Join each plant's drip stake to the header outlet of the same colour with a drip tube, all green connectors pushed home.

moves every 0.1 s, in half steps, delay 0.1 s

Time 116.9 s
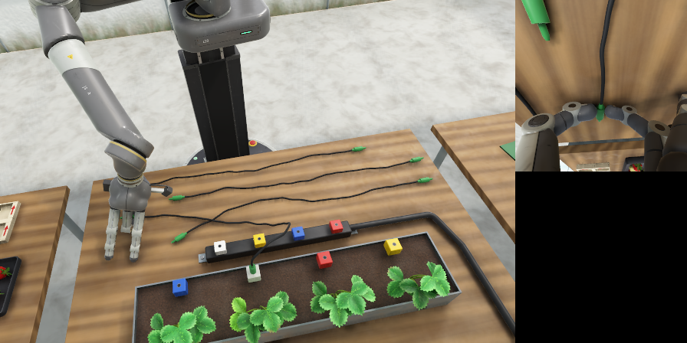C551 R398700371470595494505495400011t500482657i530625657m500516660r470624657e376579446

Rt500502499i500499501m500494497r500499501
Rt500509494i500493506m500483489r500494505
Rt500516490m500474481r500493506
R500502500t500517489i500492506m500473480r500492506
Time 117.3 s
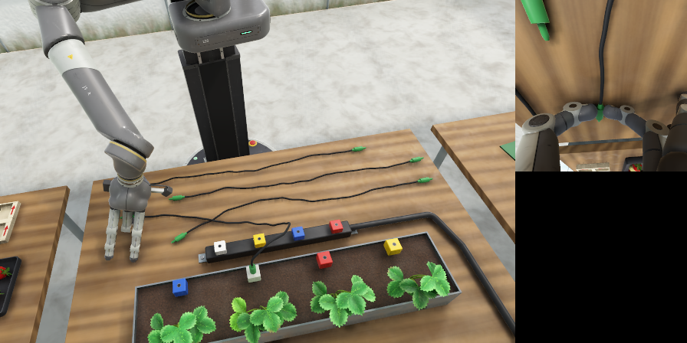C551 R398700371470595494505495400007t500482657i530623658m500512659r470623658e376579446

R501492502t500519489i500492506m500471480r500492506
R504480502i500492506r500492506
R507466502i500492506r500492505
R510458499t500516491i500492505m500475483r500492505
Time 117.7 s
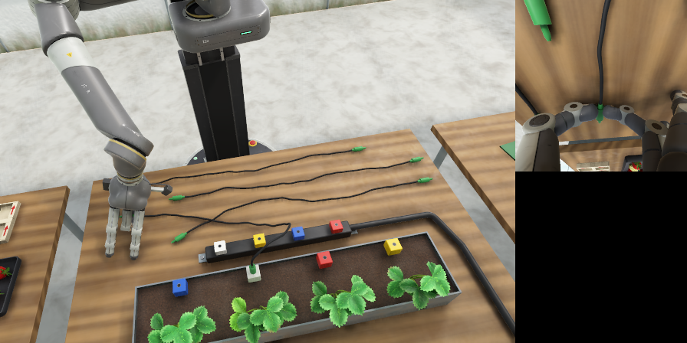C551 R399698371470595493505495400006t500483657i530616664m500512660r470613666e376578446

R510462499t500512493i500492505m500479487r500492505e503476503
R507468499t500509495i500492505m500484491r500492505e500482506
R504482502t500508495i500492505m500486492r500492505
Ri500492505r500493504
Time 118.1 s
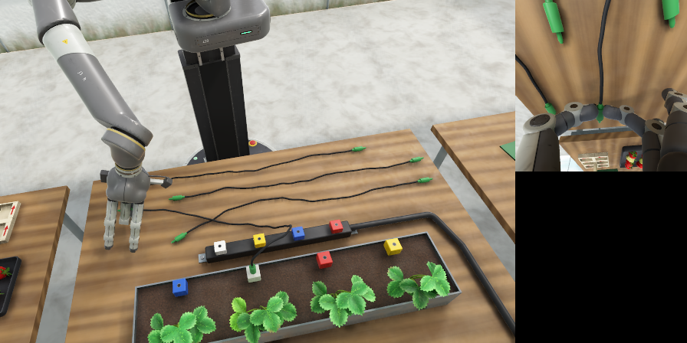C551 R401689371470595493505495400006t500483657i530607670m500512660r470603672e377572447

Ri500491504r500496502
hold
Ri500495502
R500500500
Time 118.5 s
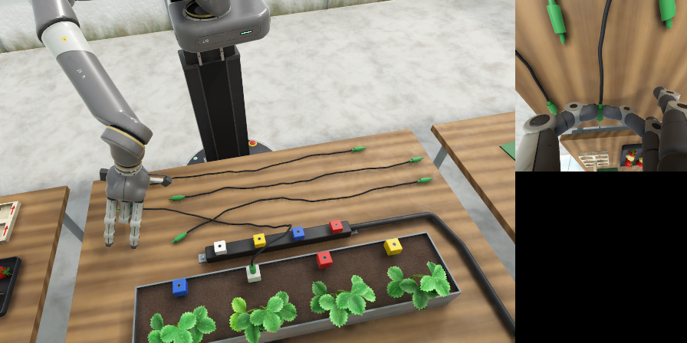C551 R401689371470595494505495400006t500483657i530596675m500512660r470597676e377571447

hold
hold
Re510482494
Re524462485
Re530452482
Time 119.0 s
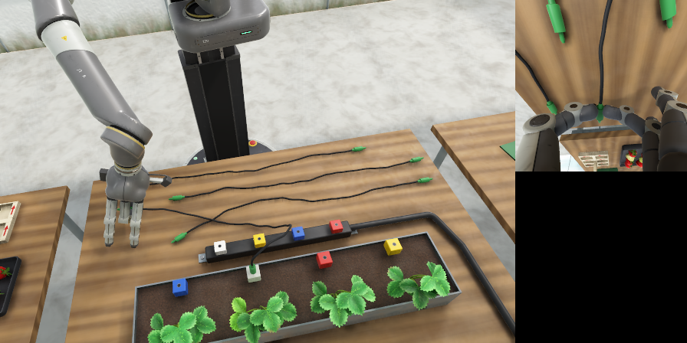C551 R401689371470595494505495400006t500483657i530594676m500512660r470597676e378570447

Re531456481
Rt500510495i500501500m500485491r500499500e533458483
Rt500509495m500486492e534458484
Rr500499500e535462483
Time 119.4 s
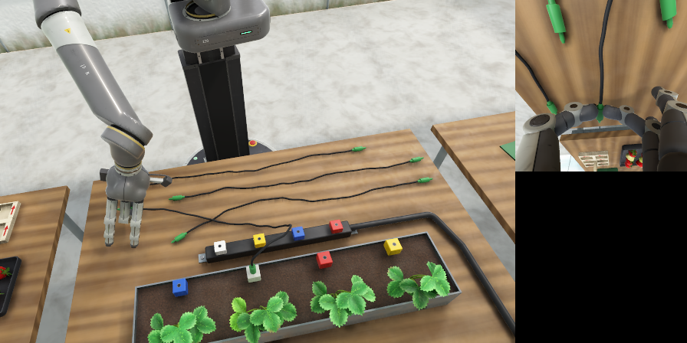C551 R401689371470595494505495400006t500483657i530595676m500512660r470596676e385560442

R503494500499500498500r500499500e534464487
R506476500496504495500i500499500e518462506
R510456502492508494500e501460523
R513444502487514488500
